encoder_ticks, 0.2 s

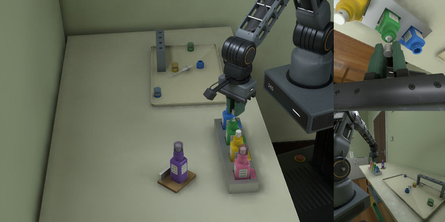R joints -29 22 98 0 61 3, 461 222 149, -1 -1 -100, 44 -90 0, 14. Torso joints 408. Base. Camera 1086 1373 1082, -27 -76 -58, -93 36 -3
1719,2294,3158,2048,2746,2081,14,408,0,0,2048

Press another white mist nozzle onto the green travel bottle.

1720,2301,3162,2047,2735,2080,0,408,0,0,2048
